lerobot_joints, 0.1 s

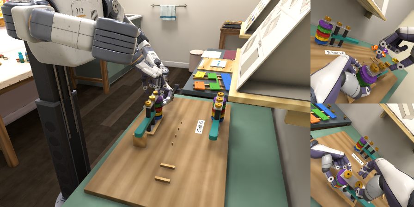R joints 86 12 -109 129 39 -88 109, 371 43 178, 0 0 -100, 97 25 0, 33, tips 15 23 124, 23 71 126, 7 71 125, -10 40 66, -21 39 59. L joints 5 57 -49 110 140 -19 -28, 370 89 103, -23 -91 -34, -97 24 0, 31, tips 15 -16 124, 16 -78 125, 6 -45 63, -10 -43 56, -22 -42 51. Torso joints 797. Base. Camera 687 -747 567, -32 83 -46, 93 36 -1
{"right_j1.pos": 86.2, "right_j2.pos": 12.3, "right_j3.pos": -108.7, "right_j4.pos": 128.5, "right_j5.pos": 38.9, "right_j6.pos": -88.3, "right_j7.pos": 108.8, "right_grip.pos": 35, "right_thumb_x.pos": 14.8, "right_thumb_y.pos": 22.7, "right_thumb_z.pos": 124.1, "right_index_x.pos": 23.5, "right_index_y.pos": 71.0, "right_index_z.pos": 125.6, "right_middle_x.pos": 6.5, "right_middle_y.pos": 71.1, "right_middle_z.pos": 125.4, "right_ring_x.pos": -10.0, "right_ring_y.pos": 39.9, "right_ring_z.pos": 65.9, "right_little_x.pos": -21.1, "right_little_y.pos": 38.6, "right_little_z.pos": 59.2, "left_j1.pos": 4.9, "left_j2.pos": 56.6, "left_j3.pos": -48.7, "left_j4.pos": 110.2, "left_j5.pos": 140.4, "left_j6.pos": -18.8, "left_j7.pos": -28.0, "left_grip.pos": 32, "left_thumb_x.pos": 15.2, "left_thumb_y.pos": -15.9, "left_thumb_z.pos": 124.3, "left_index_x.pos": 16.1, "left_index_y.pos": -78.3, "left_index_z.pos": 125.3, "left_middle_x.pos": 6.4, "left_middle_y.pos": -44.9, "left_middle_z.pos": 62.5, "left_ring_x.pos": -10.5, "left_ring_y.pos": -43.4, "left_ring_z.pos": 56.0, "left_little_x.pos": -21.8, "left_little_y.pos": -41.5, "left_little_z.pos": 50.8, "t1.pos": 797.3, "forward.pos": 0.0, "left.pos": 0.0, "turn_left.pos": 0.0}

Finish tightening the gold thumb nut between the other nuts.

{"right_j1.pos": 86.8, "right_j2.pos": 15.3, "right_j3.pos": -111.6, "right_j4.pos": 129.6, "right_j5.pos": 35.7, "right_j6.pos": -82.3, "right_j7.pos": 105.0, "right_grip.pos": 35, "right_thumb_x.pos": 14.9, "right_thumb_y.pos": 22.5, "right_thumb_z.pos": 124.1, "right_index_x.pos": 23.5, "right_index_y.pos": 71.1, "right_index_z.pos": 125.6, "right_middle_x.pos": 6.5, "right_middle_y.pos": 71.2, "right_middle_z.pos": 125.4, "right_ring_x.pos": -10.1, "right_ring_y.pos": 40.0, "right_ring_z.pos": 66.0, "right_little_x.pos": -20.7, "right_little_y.pos": 38.7, "right_little_z.pos": 59.2, "left_j1.pos": 4.9, "left_j2.pos": 56.3, "left_j3.pos": -48.6, "left_j4.pos": 109.7, "left_j5.pos": 140.4, "left_j6.pos": -19.0, "left_j7.pos": -28.2, "left_grip.pos": 16, "left_thumb_x.pos": 16.2, "left_thumb_y.pos": -39.9, "left_thumb_z.pos": 119.3, "left_index_x.pos": 17.6, "left_index_y.pos": -56.6, "left_index_z.pos": 121.3, "left_middle_x.pos": 6.3, "left_middle_y.pos": -44.9, "left_middle_z.pos": 62.4, "left_ring_x.pos": -10.2, "left_ring_y.pos": -43.2, "left_ring_z.pos": 56.1, "left_little_x.pos": -21.2, "left_little_y.pos": -41.5, "left_little_z.pos": 51.4, "t1.pos": 798.5, "forward.pos": 0.0, "left.pos": 0.0, "turn_left.pos": 0.0}
